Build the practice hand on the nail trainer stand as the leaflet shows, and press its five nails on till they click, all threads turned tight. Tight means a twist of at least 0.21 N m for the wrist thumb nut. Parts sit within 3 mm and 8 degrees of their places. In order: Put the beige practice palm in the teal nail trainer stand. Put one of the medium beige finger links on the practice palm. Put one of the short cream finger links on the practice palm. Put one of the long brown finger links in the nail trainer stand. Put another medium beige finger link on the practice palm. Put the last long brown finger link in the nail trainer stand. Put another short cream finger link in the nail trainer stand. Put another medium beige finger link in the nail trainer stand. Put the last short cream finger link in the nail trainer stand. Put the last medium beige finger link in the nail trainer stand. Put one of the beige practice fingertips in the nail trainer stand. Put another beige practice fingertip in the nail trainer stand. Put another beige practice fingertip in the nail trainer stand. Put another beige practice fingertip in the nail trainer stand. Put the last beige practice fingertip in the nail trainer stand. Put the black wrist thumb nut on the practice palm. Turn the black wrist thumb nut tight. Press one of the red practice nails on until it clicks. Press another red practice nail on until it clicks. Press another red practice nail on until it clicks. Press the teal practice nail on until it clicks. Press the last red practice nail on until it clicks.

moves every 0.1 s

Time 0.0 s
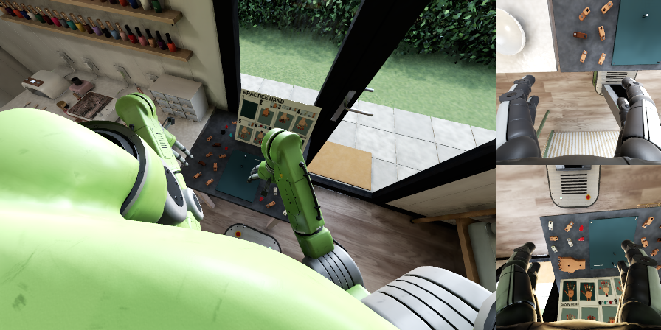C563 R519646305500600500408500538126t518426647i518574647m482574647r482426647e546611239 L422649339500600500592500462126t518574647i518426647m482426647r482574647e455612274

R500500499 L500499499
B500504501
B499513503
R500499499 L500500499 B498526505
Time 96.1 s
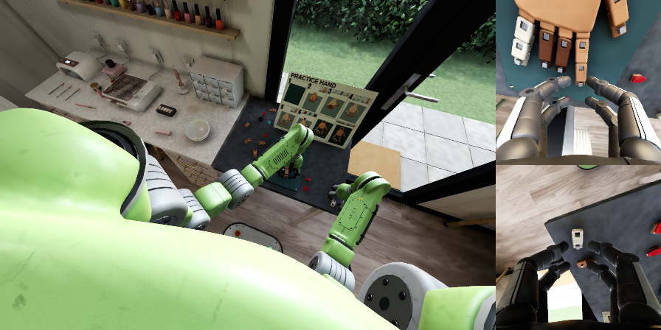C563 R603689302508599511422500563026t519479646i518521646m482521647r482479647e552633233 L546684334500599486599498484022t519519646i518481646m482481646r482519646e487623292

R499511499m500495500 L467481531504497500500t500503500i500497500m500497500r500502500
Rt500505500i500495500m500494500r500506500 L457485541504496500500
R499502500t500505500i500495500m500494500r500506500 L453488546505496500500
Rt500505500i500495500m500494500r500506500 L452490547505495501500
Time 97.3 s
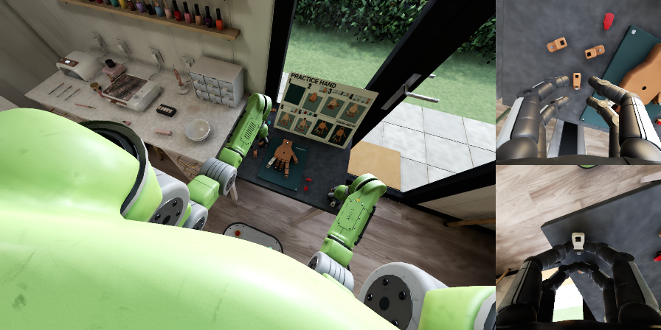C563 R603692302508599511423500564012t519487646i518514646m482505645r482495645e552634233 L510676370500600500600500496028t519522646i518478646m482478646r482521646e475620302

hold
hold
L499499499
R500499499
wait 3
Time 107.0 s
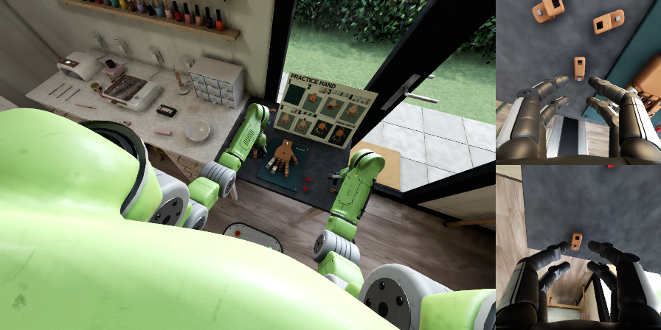C563 R608685313513599498517500599027t518479646i518522646m482522646r482478646e561633248 L509687361499599487600500496028t519522646i518478646m482478646r482521646e475624300

R509507493500518500500
R503506496500508500500
hold
R499499499500500499500
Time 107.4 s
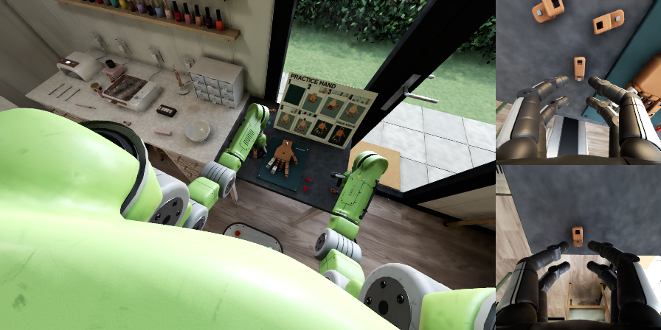C563 R610687311513599496533500594027t518479646i518522646m482522646r482478646e562633249 L509687361499599487600500496028t519522646i518478646m482478646r482521646e475624300

hold
hold
L500507498500499500500
L501514497t500498500i500502500m500502500r500498500
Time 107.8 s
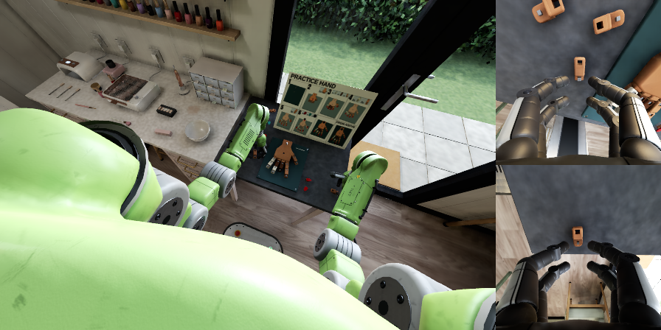C563 R610687311513599496533500594027t518479646i518522646m482522646r482478646e562633249 L509688361499599486600500496028t519522646i518478646m482478646r482521646e475624300

L501515498t500496500i500504500m500504500r500496500
L500511499r500496500
L499506499t500496500i500504500m500504500r500496500
Lt500496500i500504500m500504500r500496500
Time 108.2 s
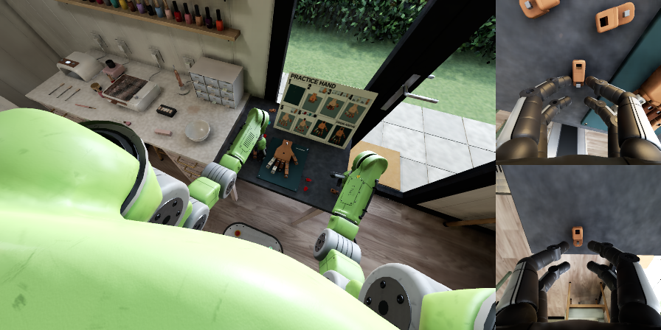C563 R610687311513599496533500594027t518479646i518522646m482522646r482478646e561633249 L509693360499599486600500497020t519518646i518482646m482482646r482517646e475625300

Lt500496500i500504500m500504500r500496500
Lt500496500i500504500m500504500r500496500
Lt500501500i500499500m500504500r500496500
Lm500504500r500496500
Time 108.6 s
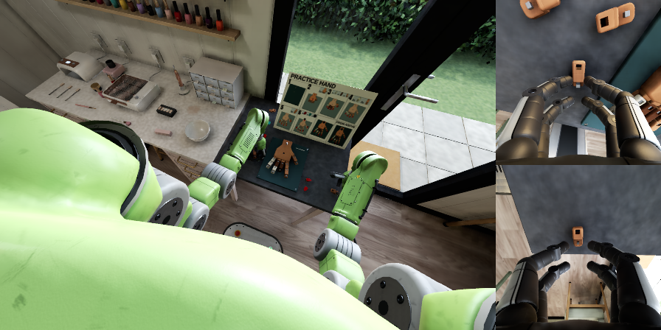C563 R610687311513599496533500594027t518479646i518522646m482522646r482478646e561633249 L509693361499599486600500497016t519515647i518484647m482487646r482513646e475625300

Lm500504500r500496500
Lm500504500r500496500
Lm500504500r500495500
Lm500504500r500495500
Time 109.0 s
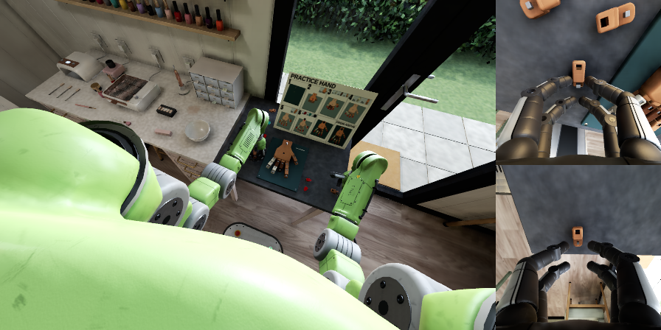C563 R610687311513599496533500594027t518479646i518522646m482522646r482478646e561633249 L509693361499599486600500497018t519517646i518483647m482491646r482508646e475625300

Lm500504500
Lt500496499i500507498m500506497r500494497
L500498499t500498500i500502500m500503500r500498500
L500488498t499500500m500502499r500498499
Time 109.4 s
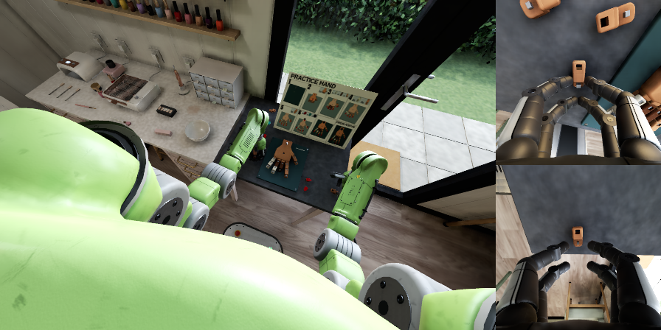C563 R610687311513599496533500594027t518479646i518522646m482522646r482478646e561633249 L509693361499599486600500497016t519516646i518484646m482493647r482506647e475625300

L502478496t500491496i500512495m500514493r500486493
L512474486499504499500t500483492i500525488m500525485r500474485
L523479474499508500500t500478489i500530483m500531480r500469479
L532487462499512500500t500480490i500529484r500470480
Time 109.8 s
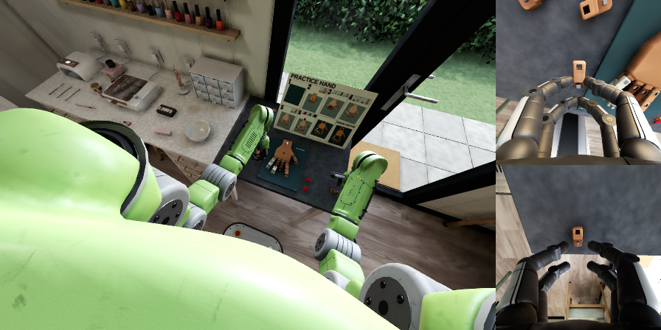C563 R610687311513599496533500594027t518479646i518522646m482522646r482478646e562633248 L514684355499599486600500492012t518514645i518486645m482494646r482504646e476624297

L538493456499514500500
L539496455499514500500i500529485m500530481
L537498458499513500500
L531501465499511499500
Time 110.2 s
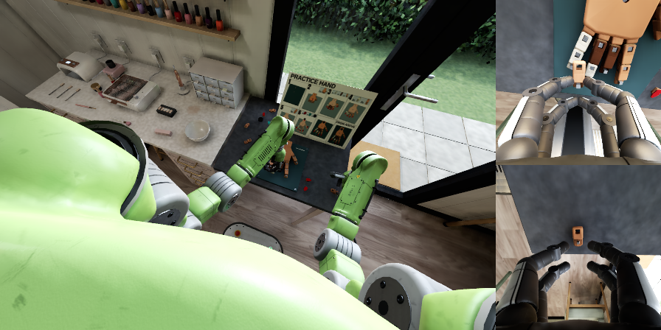C563 R610687311513599496533500594027t518479646i518522646m482522646r482478646e561633249 L529682338496599486596500472012t518514645i518486645m482495646r482504646e479624290

L525506471499509499500
L514511482499505499500
L506513492
L501509498
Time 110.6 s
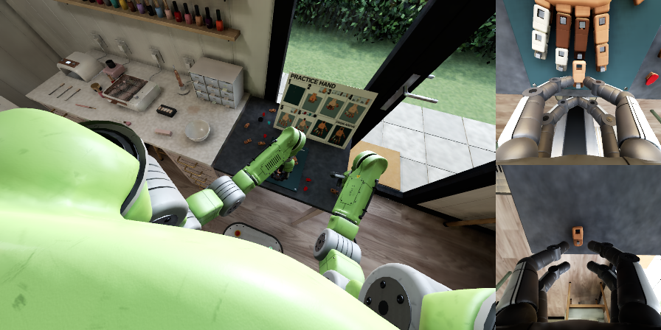C563 R610687311513599496533500594027t518479646i518522646m482522646r482478646e561633249 L536686330495599486593499464012t518514645i518486645m482495646r482504646e481625288

hold
hold
L498500499500501500500
hold
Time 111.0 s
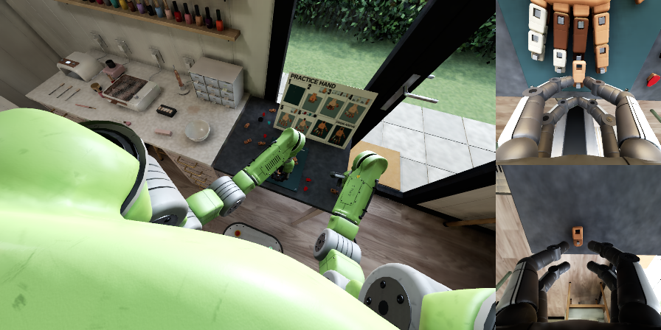C563 R610687311513599496533500594027t518479646i518522646m482522646r482478646e561633249 L536687330495599485593499464012t518514645i518486645m482495646r482504646e481626287

hold
L500503502502499497500
L500506503504499496500
L500505502503499496500
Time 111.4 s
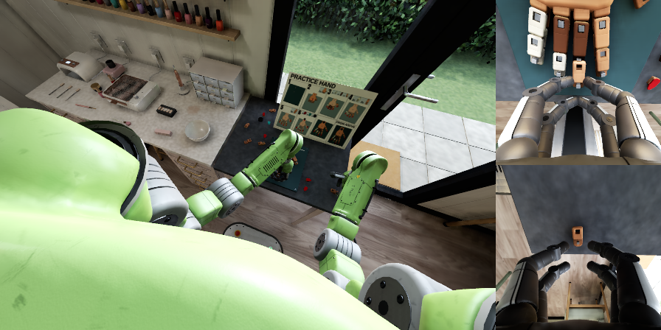C563 R610687311513599496533500594027t518479646i518522646m482522646r482478646e561633249 L536689331499599488593497464012t518514645i518486645m482495646r482504646e480627286

L500502501
L500501501
L500502502
L499501502
